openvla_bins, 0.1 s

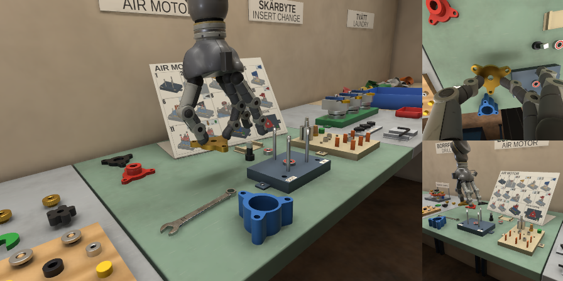R 10 -20 524, 6 95 29, 89 -19 41, 33, tips 0 -30 176, 30 99 175, 0 26 178, -30 95 176. Base. Camera 250, -7 -96 -28

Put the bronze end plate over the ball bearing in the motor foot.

143 121 129 130 152 135 30 128 128 128 128 127 129 128 128 128 128 128 128 128 128 128
